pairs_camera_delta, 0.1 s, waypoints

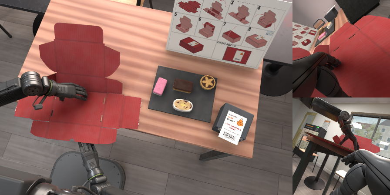R -277 230 1061, -47 -31 83, -8 -92 -39, 81, tips 12 -10 103, 18 89 104, 3 90 105, -11 90 102, -24 88 86. L -311 6 1047, 4 29 96, -100 7 2, 81, tips 13 10 103, 18 -89 104, 3 -91 105, -11 -90 102, -24 -88 86. Base. Camera 1812, -1 -30 -95

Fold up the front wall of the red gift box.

R: position x=+2 y=+0 z=-5 rotation rx=-0.1 ry=-0.1 rz=+0.0 thumb thumb_x=+0 thumb_y=+1 thumb_z=+0 index index_x=+0 index_y=+0 index_z=+0 middle middle_x=+0 middle_y=-1 middle_z=+1 ring ring_x=+0 ring_y=+0 ring_z=+0 little little_x=+0 little_y=+0 little_z=+0 | L: position x=-1 y=+3 z=+7 rotation rx=-0.7 ry=-1.6 rz=+0.4 grip=-7 thumb thumb_x=+0 thumb_y=-5 thumb_z=+1 index index_x=+0 index_y=+0 index_z=+0 middle middle_x=+1 middle_y=+8 middle_z=+2 | base forward=+0 left=+1 turn_left=+0.0
